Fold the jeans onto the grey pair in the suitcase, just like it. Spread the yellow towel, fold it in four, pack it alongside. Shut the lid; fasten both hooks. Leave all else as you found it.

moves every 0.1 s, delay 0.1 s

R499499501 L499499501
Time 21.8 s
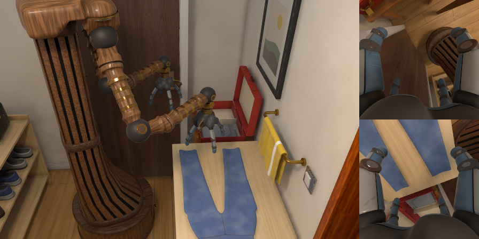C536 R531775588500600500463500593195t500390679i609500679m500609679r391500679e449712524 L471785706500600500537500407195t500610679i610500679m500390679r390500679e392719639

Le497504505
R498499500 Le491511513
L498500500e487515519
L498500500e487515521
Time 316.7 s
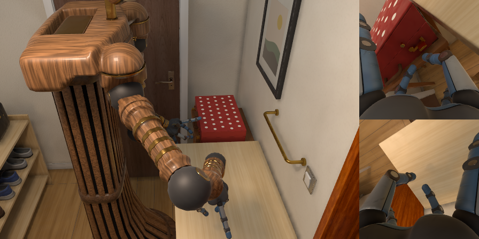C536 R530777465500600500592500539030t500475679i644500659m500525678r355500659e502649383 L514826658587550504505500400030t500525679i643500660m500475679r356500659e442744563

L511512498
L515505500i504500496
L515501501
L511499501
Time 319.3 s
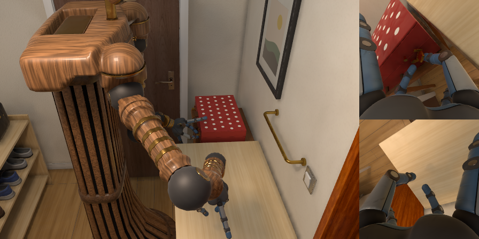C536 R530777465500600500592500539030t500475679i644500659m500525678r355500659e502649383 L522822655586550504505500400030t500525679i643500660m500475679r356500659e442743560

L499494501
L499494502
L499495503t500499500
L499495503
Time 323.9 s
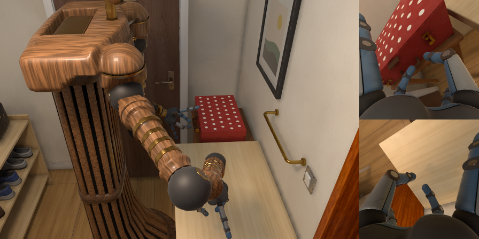C536 R530777465500600500592500539030t500475679i644500659m500525678r355500659e502649383 L510812674586550505506500400040t500530679i643500660m500470679r356500659e442747571

L496502535500497500500
L496502535
L496502535500498500500
L497503535500497500500
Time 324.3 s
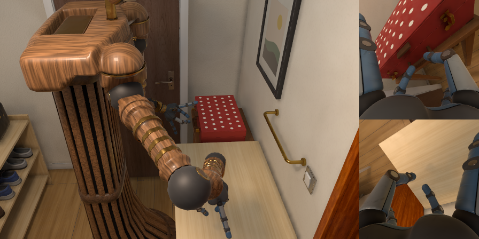C536 R530777465500600500592500539030t500475679i644500659m500525678r355500659e502649383 L509813689586550508509500400040t500530679i643500660m500470679r356500659e442750584

L498504535500497501500
L498505535500498501500
L498507535500498500500
L498510534500497500500
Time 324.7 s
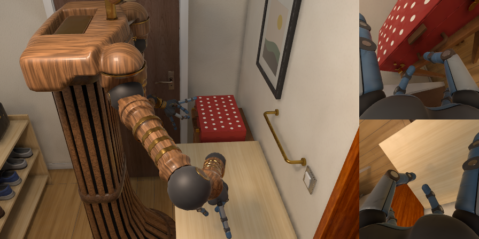C536 R530777465500600500592500539030t500475679i644500659m500525678r355500659e502649383 L508815704586550511512500401040t500530679i643500660m500470679r356500659e442751598

L499512533
L501515531500498501500
L502517529500498501500
L504518523
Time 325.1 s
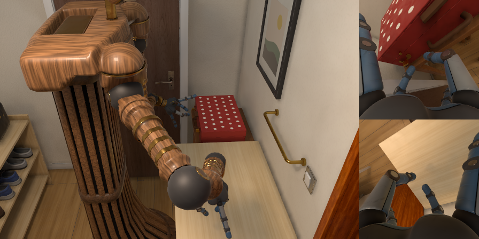C536 R530777465500600500592500539030t500475679i644500659m500525678r355500659e502649383 L508821719586550513515499401040t500530679i643500660m500470679r356500659e442750613

L507519517
L507516511500499501500
L504510507
L502504502
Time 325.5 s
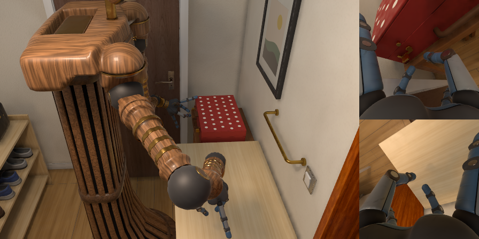C536 R530777465500600500592500539030t500475679i644500659m500525678r355500659e502649383 L511829727586550514516499401040t500530679i643500660m500470679r356500659e443749625

L500501500
hold
hold
L501500500
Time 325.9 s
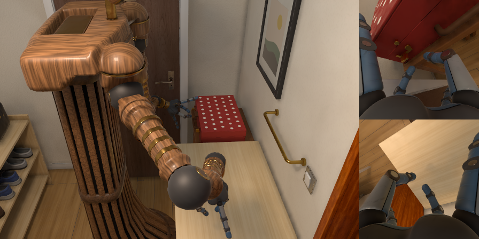C536 R530777465500600500592500539030t500475679i644500659m500525678r355500659e502649383 L512830728585550514516500401040t500530679i643500660m500470679r356500659e444748626

L504500501
L507499501
L509499501
L510500501
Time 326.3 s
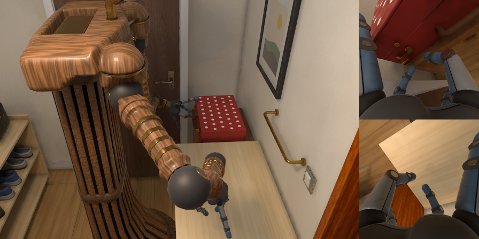C536 R530777465500600500592500539030t500475679i644500659m500525678r355500659e502649383 L514830728585550514516500401040t500530679i643500660m500470679r356500659e444748626

L510500501
L507500501
L504500501
hold
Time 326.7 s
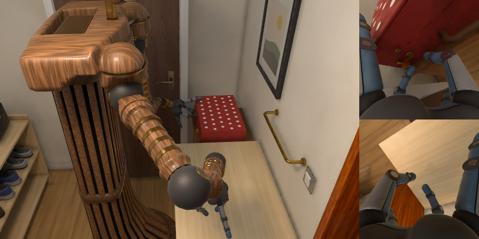C536 R530777465500600500592500539030t500475679i644500659m500525678r355500659e502649383 L518830729585550514517500401040t500530679i643500660m500470679r356500659e445748627

hold
hold
L499499500501500499500
L499497500
L499496500
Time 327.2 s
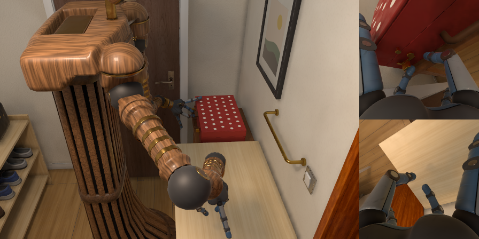C536 R530777465500600500592500539030t500475679i644500659m500525678r355500659e502649383 L519830729586550514516500401040t500530679i643500660m500470679r356500659e445748627

L499495500
L499494500
L499494502
L499495503m501500500
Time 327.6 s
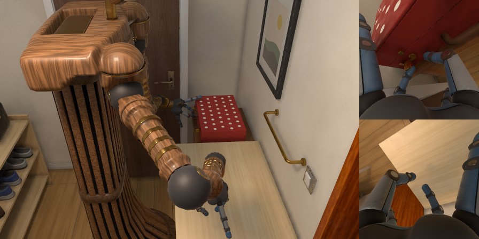C536 R530777465500600500592500539030t500475679i644500659m500525678r355500659e502649383 L519828729586550515517500401040t500530679i643500660m499470679r356500659e445748626

L499495503
L499495503
L499494502m502500500
L499494502
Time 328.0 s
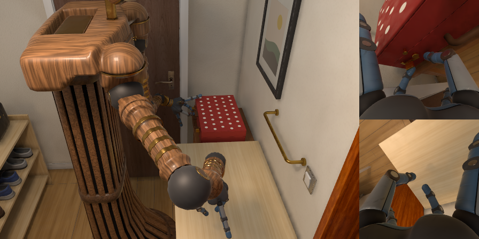C536 R530777465500600500592500539030t500475679i644500659m500525678r355500659e502649383 L519827730586550515517500401040t500530679i643500660m499470679r356500659e445748627

L499494502
L499494501
L499494500
L499494500
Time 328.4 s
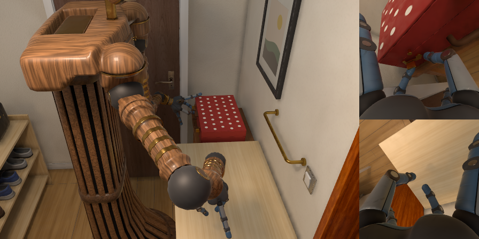C536 R530777465500600500592500539030t500475679i644500659m500525678r355500659e502649383 L518824731586550514517500401040t500530679i643500660m500470679r356500659e445748626

L499493500m502500500
L500494500
L500494500
L499494499
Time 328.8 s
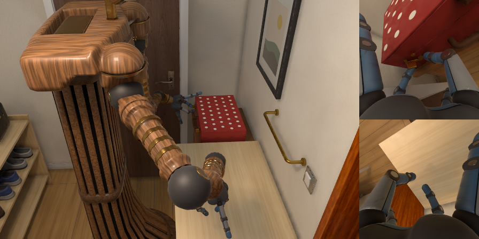C536 R530777465500600500592500539030t500475679i644500659m500525678r355500659e502649383 L519822731586550515517500401040t500530679i643500660m500470679r356500659e445749625

L499494498
L499493499m501501499
L499493499
L499495498m500502499
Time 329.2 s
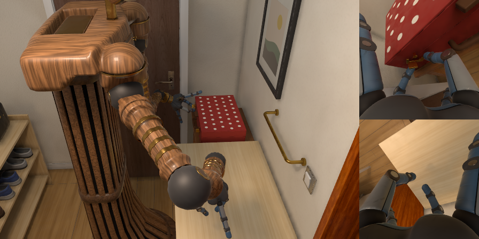C536 R530777465500600500592500539030t500475679i644500659m500525678r355500659e502649383 L519819731586550515517500401041t500530679i643500660m501469679r356500659e445749624

L500495497
L500494497
L499495497
L499495497
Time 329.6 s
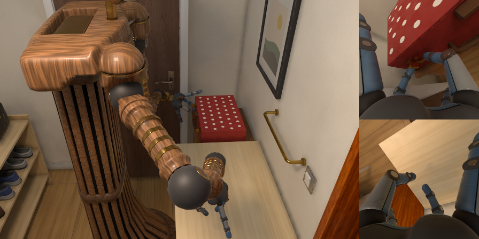C536 R530777465500600500592500539030t500475679i644500659m500525678r355500659e502649383 L519817729586550515517500401040t500530679i643500660m500470679r356500659e444749622

L499495496
L499495496m500502499
L499496496
L500497496m500503499
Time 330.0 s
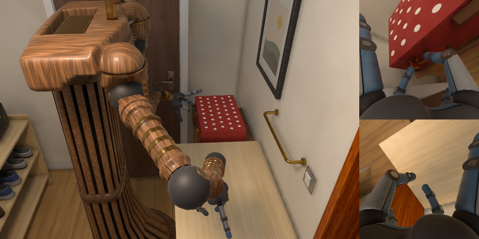C536 R530777465500600500592500539030t500475679i644500659m500525678r355500659e502649383 L519815728586550515517500401040t500530679i643500660m500470679r356500659e444750619

hold
L499499499
Lm500502500
hold
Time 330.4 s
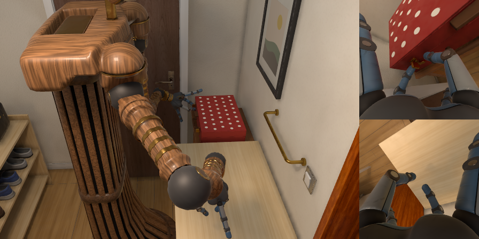C536 R530777465500600500592500539030t500475679i644500659m500525678r355500659e502649383 L519814727586550515517500401039t500530679i643500660m500471679r356500659e444750618

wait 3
L500499499
L500499498
L499500497
L499500498m500501499
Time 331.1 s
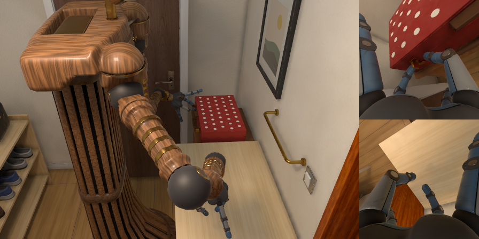C536 R530777465500600500592500539030t500475679i644500659m500525678r355500659e502649383 L519814727586550515517500401039t500530679i643500660m500471679r356500659e444750618

hold
L500500499
hold
L499499499
Lm499503499
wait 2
L494498500t500506500m499497499
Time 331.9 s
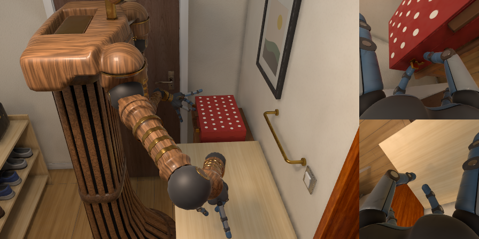C536 R530777465500600500592500539030t500475679i644500659m500525678r355500659e502649383 L519814726586549515517500401041t500530679i643500660m500469679r356500659e444750617

L489496500t500512500m499490498
L484492498t500516500m499483498
L481489497t500517500m500480500
L482489492t500514500m501484501
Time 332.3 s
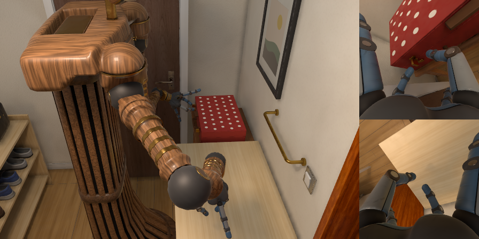C536 R530777465500600500592500539030t500475679i644500659m500525678r355500659e502649383 L515812726586550515517500401061t500541679i643500660m499461677r356500659e443750616

L484489488499500500500t500508500
L486490485
L487490484m500499501
L488489484500501500500
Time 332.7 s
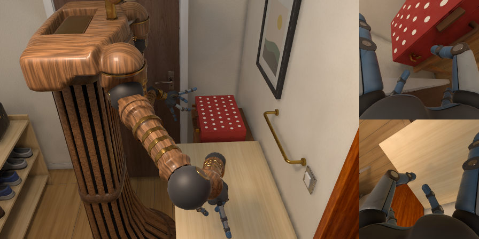C536 R530777465500600500592500539030t500475679i644500659m500525678r355500659e502649383 L508807720585550515517500401089t500554679i643500660m500445678r356500659e442751609

L488489484500503500500
L488489484500504499500e503500489
L489489484500503499500
L489489483500503500500
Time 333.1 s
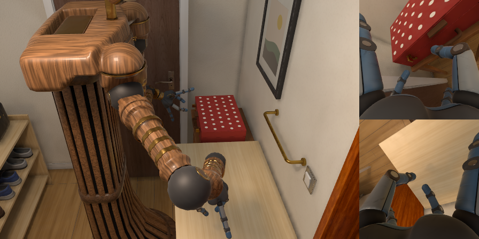C536 R530777465500600500592500539030t500475679i644500659m500525678r355500659e502649383 L503803713586550512514500401090t500555679i643500660m500445679r356500659e442751602

L491488482500504500500
L492488482500504499500
L493489482499504499500
L494490484499504499500
